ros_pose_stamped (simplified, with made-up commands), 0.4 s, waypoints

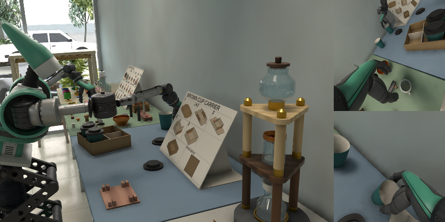R 790 -109 80, 0 0 -100, 98 18 0, 67, tips 15 4 125, 24 86 126, 6 87 125, -10 40 63, -21 40 57. L 390 320 151, -1 -1 -100, -84 55 0, 62, tips 15 -8 125, 24 -85 125, 7 -85 125, -10 -40 66, -22 -39 59. Base. Camera 189 -1542 557, 33 91 -25, 94 -35 -4
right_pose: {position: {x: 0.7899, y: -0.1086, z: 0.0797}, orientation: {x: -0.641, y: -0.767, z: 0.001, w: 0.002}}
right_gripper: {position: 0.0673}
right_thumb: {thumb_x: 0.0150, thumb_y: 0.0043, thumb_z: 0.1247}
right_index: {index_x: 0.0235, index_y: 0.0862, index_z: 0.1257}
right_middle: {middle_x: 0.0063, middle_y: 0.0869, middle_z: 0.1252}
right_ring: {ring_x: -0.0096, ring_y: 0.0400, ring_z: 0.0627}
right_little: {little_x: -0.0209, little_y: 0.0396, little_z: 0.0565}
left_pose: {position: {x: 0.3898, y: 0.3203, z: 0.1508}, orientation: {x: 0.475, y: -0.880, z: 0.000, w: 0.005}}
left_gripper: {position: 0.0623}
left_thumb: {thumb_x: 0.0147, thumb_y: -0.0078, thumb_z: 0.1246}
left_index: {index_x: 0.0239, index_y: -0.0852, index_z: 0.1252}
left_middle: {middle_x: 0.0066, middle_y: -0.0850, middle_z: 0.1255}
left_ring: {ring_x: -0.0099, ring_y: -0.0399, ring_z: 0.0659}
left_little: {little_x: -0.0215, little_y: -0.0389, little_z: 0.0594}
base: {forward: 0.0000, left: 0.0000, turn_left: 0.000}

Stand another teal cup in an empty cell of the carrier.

right_pose: {position: {x: 0.7902, y: -0.1086, z: 0.1011}, orientation: {x: -0.641, y: -0.767, z: 0.001, w: 0.002}}
right_gripper: {position: 0.0526}
right_thumb: {thumb_x: 0.0151, thumb_y: 0.0131, thumb_z: 0.1247}
right_index: {index_x: 0.0234, index_y: 0.0802, index_z: 0.1257}
right_middle: {middle_x: 0.0063, middle_y: 0.0818, middle_z: 0.1245}
right_ring: {ring_x: -0.0095, ring_y: 0.0400, ring_z: 0.0588}
right_little: {little_x: -0.0206, little_y: 0.0398, little_z: 0.0536}
left_pose: {position: {x: 0.3897, y: 0.3202, z: 0.1508}, orientation: {x: 0.475, y: -0.880, z: 0.000, w: 0.005}}
left_gripper: {position: 0.0621}
left_thumb: {thumb_x: 0.0148, thumb_y: -0.0076, thumb_z: 0.1247}
left_index: {index_x: 0.0238, index_y: -0.0859, index_z: 0.1252}
left_middle: {middle_x: 0.0067, middle_y: -0.0852, middle_z: 0.1255}
left_ring: {ring_x: -0.0099, ring_y: -0.0398, ring_z: 0.0658}
left_little: {little_x: -0.0213, little_y: -0.0388, little_z: 0.0594}
base: {forward: 0.0001, left: 0.0001, turn_left: 0.000}
